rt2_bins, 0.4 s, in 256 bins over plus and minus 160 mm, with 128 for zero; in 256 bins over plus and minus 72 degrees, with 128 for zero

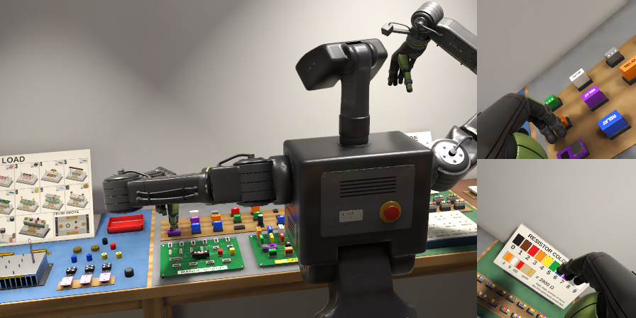R 424 -283 469, 0 0 -100, 100 0 0, 96, tips 15 -12 123, 21 106 124, 4 106 125, -13 107 122, -28 104 102. L 539 415 48, 4 0 -100, -100 0 -4, 24, tips 15 -27 125, 24 -66 125, 7 -67 125, -10 -40 66, -22 -39 59. Base. Camera -997 371 753, 94 -11 -31, -13 -99 -5

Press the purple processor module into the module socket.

0 128 128 128 128 128 128 0 128 128 128 128 128 128 128 128 128 128 128 128 128 128 128 129 129 118 127 128 128 190 128 128 128 128 128 128 128 128 128 128 128 128 128 128 128 128 128 128
